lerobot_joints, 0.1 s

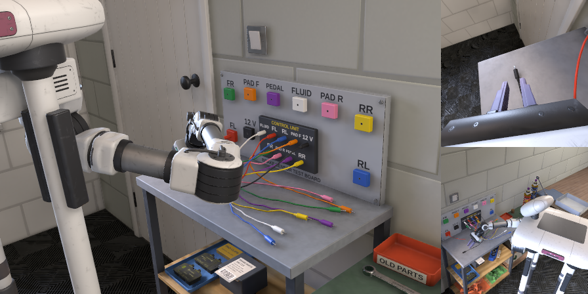R joints 81 79 -96 123 -83 49 -28, 688 15 61, 32 63 -70, 89 -45 0, 24. Torso joints 598. Camera -344 -784 572, 79 51 -34, 52 -85 -7
{"j1.pos": 81.5, "j2.pos": 79.3, "j3.pos": -95.7, "j4.pos": 123.5, "j5.pos": -82.8, "j6.pos": 49.4, "j7.pos": -27.6, "grip.pos": 22, "t1.pos": 598.0}

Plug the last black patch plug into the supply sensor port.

{"j1.pos": 79.2, "j2.pos": 78.7, "j3.pos": -96.6, "j4.pos": 122.2, "j5.pos": -84.2, "j6.pos": 48.5, "j7.pos": -27.1, "grip.pos": 22, "t1.pos": 598.0}
